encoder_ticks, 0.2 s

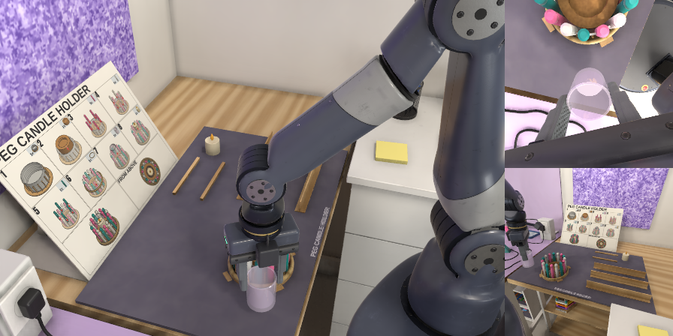R joints -41 21 113 0 46 72, 305 215 910, 0 0 -100, -52 -86 0, 51. Torso joints 480. Base. Camera -78 623 1567, 56 -57 -60, -72 -70 -1
1579,2283,3331,2047,2576,2872,51,480,0,0,2048

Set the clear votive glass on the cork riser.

1606,2225,3297,2053,2670,2782,50,480,0,0,2048
